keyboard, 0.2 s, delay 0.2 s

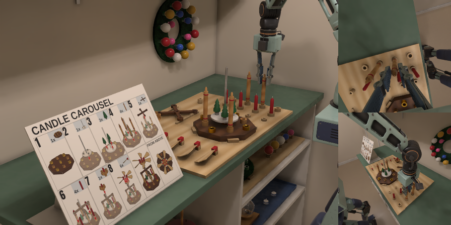R 386 514 1766, -1 100 0, 81 0 -59, 23. Base. Camera 649, 0 35 94, 100 0 0

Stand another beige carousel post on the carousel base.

> f1 x23
